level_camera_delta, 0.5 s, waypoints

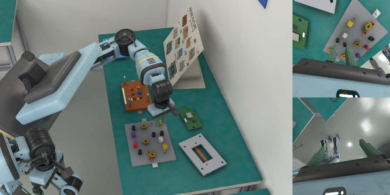R -287 990 620, 0 100 0, -29 0 -96, 110. L 69 1234 1099, 0 100 0, -85 0 -52, 26. Base. Camera 1337, 0 70 72, 100 0 0

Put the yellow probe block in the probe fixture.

R500500500500500500500 L523529433500533499500 B500500500
